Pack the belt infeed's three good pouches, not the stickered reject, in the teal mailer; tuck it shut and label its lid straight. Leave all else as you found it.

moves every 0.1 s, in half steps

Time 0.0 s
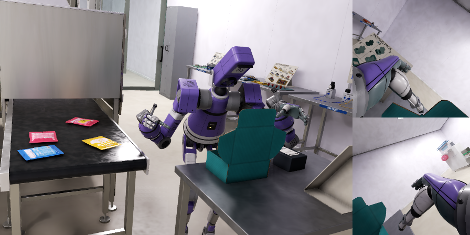C515 R492609616577515439447463424096t515488623i521606624m504606625r487607622e492661715 L635579591459523412411512544096t515512623i521394624m504394625r487393622e669632671

hold
R500496500 L500496500e491504497
R500486500e487480512 L499486502e474506491
R500474500e480464520 L499474502e462502487
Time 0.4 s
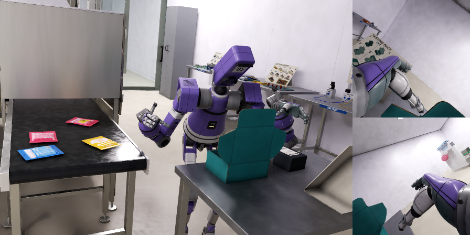C515 R492607616577515438447463424096t515488623i521606624m504606625r487607622e491659716 L635577591459523412411512544096t515512623i521394624m504394625r487393622e667632670

R499464502e481454519 L499462502e458490487
R499454502e482450515 L500452500e459478485
R500446500498500499500e477446511 L500444500498500499500e460470481
R500448500e478450507 L500448500e466468483
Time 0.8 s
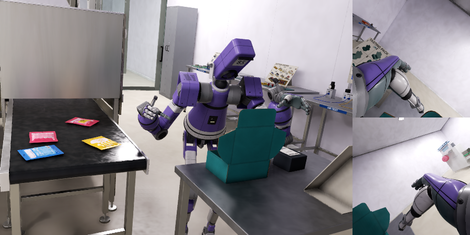C515 R492596617577515438447463424096t515488623i521606624m504606625r487607622e486648719 L635565592459522412411512544096t515512623i521394624m504394625r487393622e658628666

R500456500e488456504 L500458500e474470491
R500460500e492458504 L500462500e476470496
R500460500e492458506 L500460500e477466494
R500460500e492458504 L500458500e478466496
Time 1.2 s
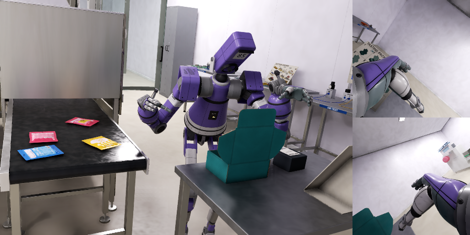C515 R492587617577515438447463424096t515488623i521606624m504606625r487607622e483639720 L635556592459522412411512544096t515512623i521394624m504394625r487393622e653621664

R500462500e494460504 L500462500e480466497
R500460500e492458504 L500458500e478464496
R500458500e492456504 L500458500e478464496
R500460500e494458504 L498462499e477466498
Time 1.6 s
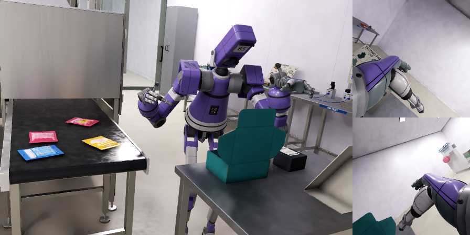C515 R492578617578515439447463424096t515488623i521606624m504606625r487607622e482630720 L635547592459522412411512544096t515512623i521394624m504394625r487393622e648613664

R500460500e492456504 L500460500e477464498
R500458500e492454506 L500458500e473462497
R500462500e494456506 L500462500e472466501
R500466500e495456507 L500464500e470468502
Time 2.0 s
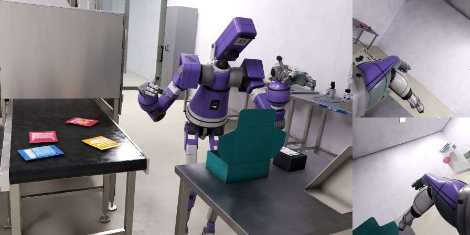C515 R492570617577515438447463424096t515488623i521606624m504606625r487607622e480620722 L635540592459522412411512544096t515512623i521394624m504394625r487393622e643606663

R500470500e499456510 L501470498e465470509
R501482498502500501500e500464511 L501486496502500501500e464482511
R501496498e497480508 L501500498e471496504
Le484502498
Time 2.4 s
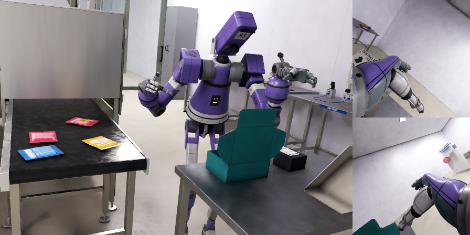C515 R492567616577515439447464424096t515488623i521606624m504606625r487607622e480613723 L635537591459523412411511545096t515512623i521394624m504394625r487393622e636602665

hold
L500494500
hold
hold
B499496504
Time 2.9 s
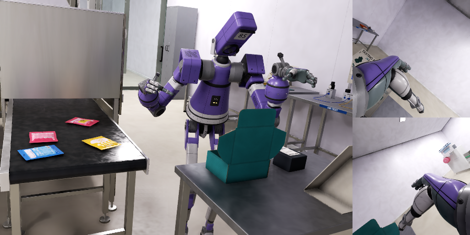C515 R492566616577515439447463424096t515488623i521606624m504606625r487607622e480613724 L635537591459523412411512545096t515512623i521394624m504394625r487393622e635602665

B499491511
R496500501 B498484518
B497478524
B496473529
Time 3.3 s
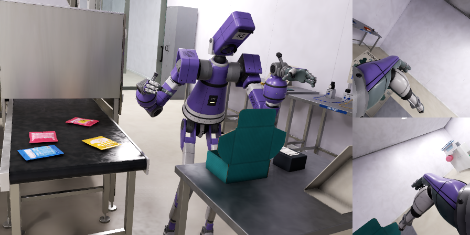C515 R491566613580515442451463421096t515488623i521606624m504606625r487607622e474613719 L636537595463523410409512540096t515512623i521394624m504394625r487393622e632602668

B496470533
B496468536
B496466538
B496464540
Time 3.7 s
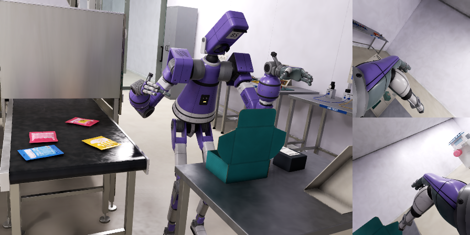C515 R490566605586515451459463416096t515488623i521606624m504606625r487607622e461613709 L636536603473523406405512530096t515512623i521394624m504394625r487393622e624602675

B496465538
B496466537
B497471533
B497474530
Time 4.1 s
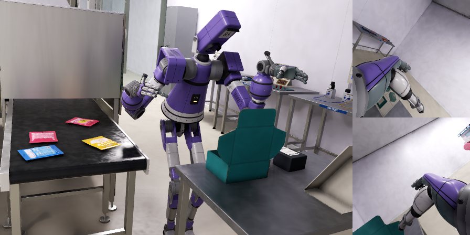C515 R489566598590515460468463413096t515488623i521606624m504606625r487607622e449613697 L635536610482523404403512521096t515512623i521394624m504394625r487393622e615602682

B498479523
B498485517
B499491510
hold
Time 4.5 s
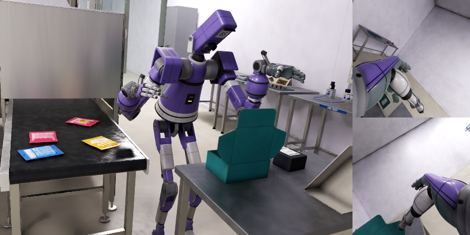C515 R490566593593515466474463411096t515488623i521606624m504606625r487607622e444613691 L634536615489523403402512514096t515512623i521394624m504394625r487393622e610602684

hold
hold
hold
hold
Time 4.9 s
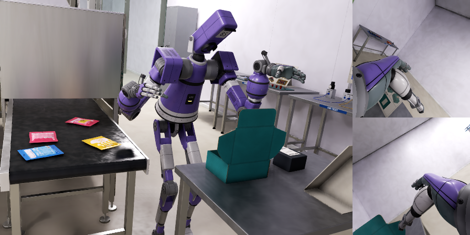C515 R490566593593515466474463411096t515488623i521606624m504606625r487607622e444613691 L634536615489523403402512514096t515512623i521394624m504394625r487393622e610602684

hold
Rt500496499i500505498m500502499r500501500
Rt498488494i500515492m500509495r500506497
Rt501481489i500520487m500515490r500514492
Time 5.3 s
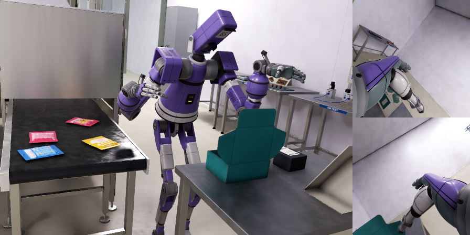C515 R490566593593515466474463411096t514480620i521613621m504611623r487610620e444613691 L634536615489523403402512514096t515512623i521394624m504394625r487393622e610602684

Rt502481486i500519485m500516488r500516489
Rt500487489i500512490m500515488r500517487
Rt500493493i500506493m500511492
Rt497497497r500507493
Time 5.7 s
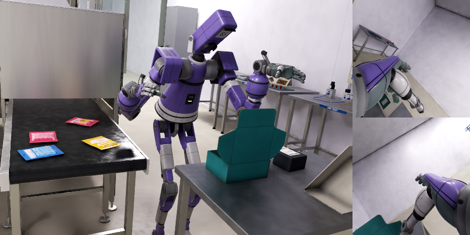C515 R490566593593515466474463411096t515464607i521629608m504629609r487629607e444613691 L634536615489523403402512514096t515512623i521394624m504394625r487393622e610602684

Rt499499498r500503497
Rt500500499
Lr500503501
Rt501500500 Li501500500m501500500r500525500
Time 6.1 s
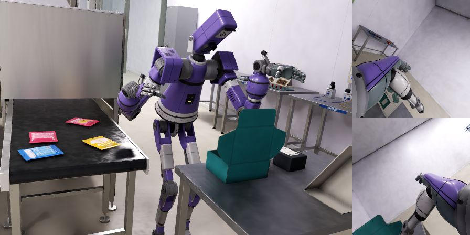C515 R490566593593515466474463411096t515464606i521629607m504630609r487631604e444613691 L634536615489523403402512514096t515512623i521394624m504394625r487395622e610602684

Li502500500m502500500r501555484
Lr502560458
Li502500500r503540446
Lr502513463
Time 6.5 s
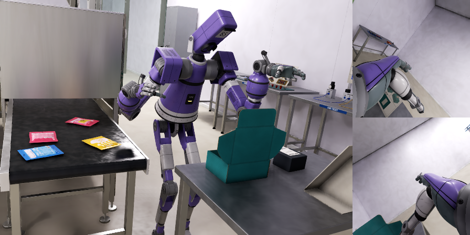C515 R490566593593515466474463411096t515464606i521629607m504630609r487631604e444613691 L634536615489523403402512514096t515512623i523395624m506394625r490460576e610602684

Lr501502483
Lr500500495
R495500502501500503500 L500504500501502498500t500497501i500506501m500503500r500500497
R477502511506502508500 L503516503505506493500t500491501i500512501m500509500e520508526
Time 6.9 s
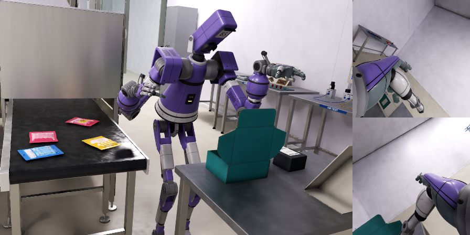C515 R489567593593517466474464410096t515464606i521629607m504630609r487631604e444613691 L634537615488523404402513515096t515511623i524398625m506395625r490460567e610602685

R457502521511502517500 L504530508509510486500t500488501i500514501m500512500e536514549
R438502531515504522500 L504542512514516479500t500489500i500512500m500512500e542516568
R425502539518504528500 L506552513516520474500t500489500i500511500m500512500e539518575
R423504543519504530500 L505556515518522474500t500487500i500511500m500512500
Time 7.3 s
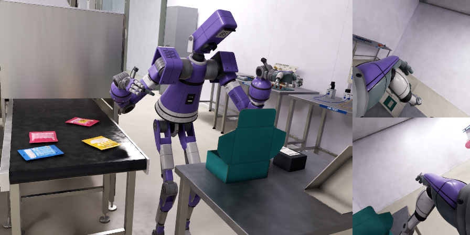C515 R475568601587537467477470407096t515464606i521629607m504631609r487631604e436606697 L635547617482536409408526529069t515496624i524415626m506411625r490460566e618606698

R424504545519504530500 L505556515518522474500t500486500i500511500m500512500
R424504552519504530500 L505554517518520474500t500488500i500506500m500512500
R424504558521504531500 L503556520518520474500t500491500i500505500m500505500
R428504564521504531500 L499556521516522474500t500497500i500504500m500505500
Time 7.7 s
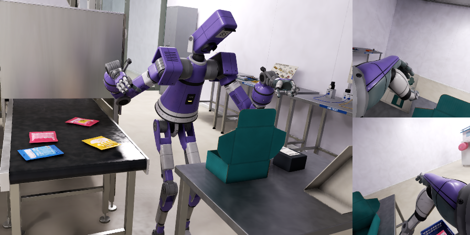C515 R458570612575560471479479404096t515464606i521630607m504631609r487631604e429596706 L635560621477552418420538547044t515482624i524423626m506423625r490460566e624608713

R430506571519504530500 L498556523516522472500t500498500i500503500
R434506576520504528500 L497556527518520473500t500498500i500502500m500503500r500500499
R437506582520504528500 L496556528518520474500t500491499i499505499m500506499r500500497
R440506585520504528500 L494554530518522474500t500499500i500501500m500501500r500501500
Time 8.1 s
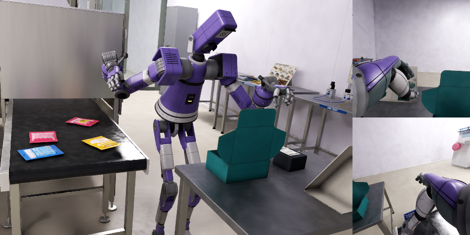C515 R443572629559578478479488403096t515464606i521630607m504631609r487631604e427589716 L635573627477566429438546563035t515478624i523428625m506428625r490460565e627607728

R442506585520504528500 L494556528518522474500i500499500r500500501
R444506584520504528500 L497554527518520474500
R443508582520504528500 L498556525518520474500
R439508582521504531500 L496556524518522474500
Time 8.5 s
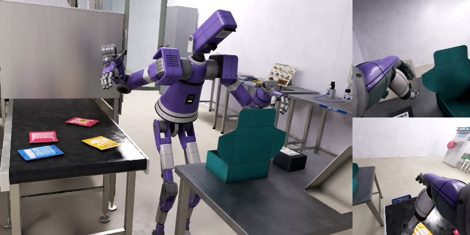C515 R431573648541590488477497403096t515464606i521630607m504631609r487631604e430583728 L634585633481579442458547577039t515480624i524426625m506426625r490460566e630604740

R439508582521504531500 L497552520518520474500
R439508580521504531500e523454559 L498542516514516479500
R441510575521504531500e526452558 L499528510508510488500
R440510574521506531500 L500518506505506493500
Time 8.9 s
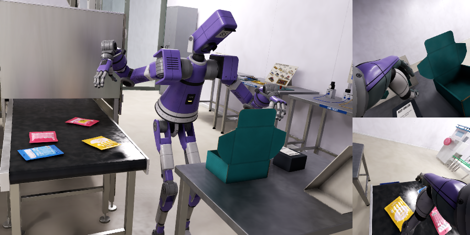C515 R417575665519598501473506404096t515464606i521630607m504631609r487631604e435574739 L634593637486586450472545585039t515480624i524426625m506426625r490460566e632600747

R441508570520506528500 L499510502504504495500
R436508571521504531500 L499504502
R438510567521504531500
R438510567519506530500
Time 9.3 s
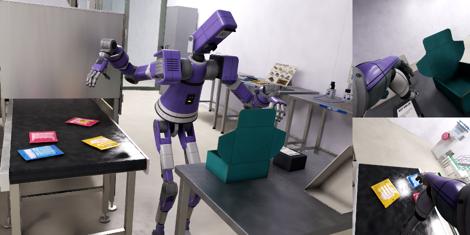C515 R402577681497599515467514407096t515464606i521630607m504631609r487631604e440570746 L634594637487587452474544586039t515480624i524426625m506426625r490460566e632600747

R438510567520506528500
R438510567522504529500e517510510
R440510561520504528500e515518505
R451510548515504524500
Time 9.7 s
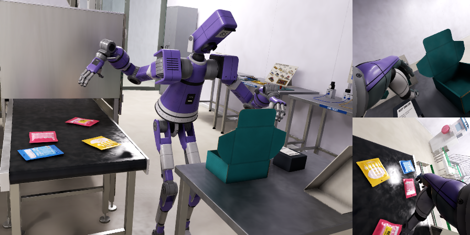C515 R388579695478593529460519410096t515464606i521630607m504631609r487631604e444571749 L633594637487587452474544586039t515480624i524426625m506426625r490460566e632599747

R467506533511502517500
R482502521507502511500
R490502509
R494502504501500503500
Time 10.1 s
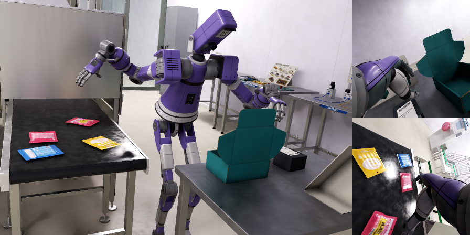C515 R384580700472590533458520411096t515464606i521630607m504631609r487631604e446571751 L634594637487587452474544586039t515480624i524426625m506426625r490460566e632599747

hold
hold
R499502497
R486514486499506502500
R470530472497512503500
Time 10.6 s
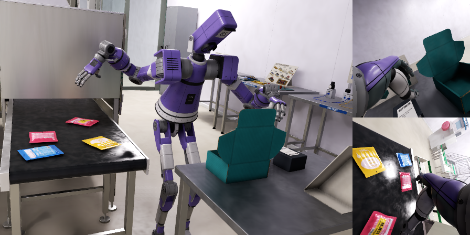C515 R383581699472590534456520412096t515464606i521630607m504631609r487631604e446572750 L634594637487587452474544586039t515480624i524426625m506426625r490460566e632599747

R455546459496518505500
R444558450495522507500
R441560445495522507500
R441560445495522507500
